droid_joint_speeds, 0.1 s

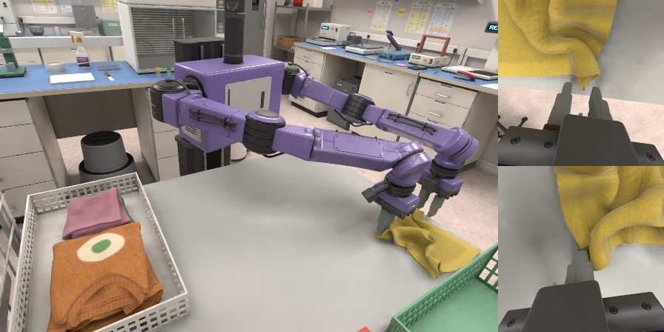R joints 88 -11 83 31 -53 -99 -6, 616 52 810, 1 5 -100, 98 -20 0, 0. L joints 76 21 115 47 -76 -117 -45, 667 228 813, 1 3 -100, -96 28 0, 27. Torso joints 647. Base. Camera 763 -623 1319, -61 61 -51, 69 72 5

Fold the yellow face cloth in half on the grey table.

[-0.02, 0.00, -0.04, 0.00, 0.00, 0.04, 0.01, 1.00, -0.02, -0.01, -0.02, -0.05, 0.00, 0.08, -0.06, 0.71, 0.000, 0.000, 0.000, 0.00]
